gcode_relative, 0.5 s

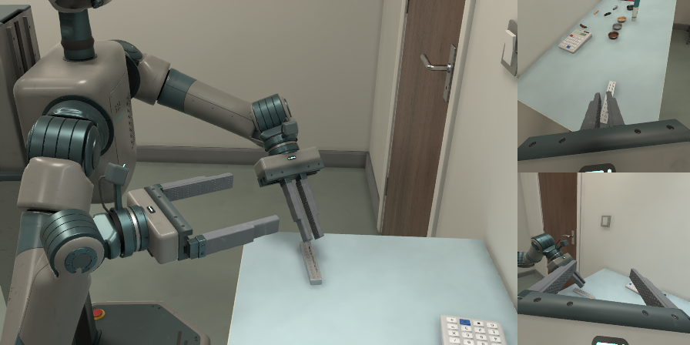R 397 -422 243, 87 49 -7, 49 -87 -3, 128. L 522 -245 61, 29 -64 -71, -90 -43 1, 14. Camera 405 -1155 687, 1 88 -47, 100 -2 -1

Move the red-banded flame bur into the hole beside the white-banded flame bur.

T2 G91 G1 X0.1 Y0.0 Z0.2 A0.0 B-0.1 C-0.3 S14.3
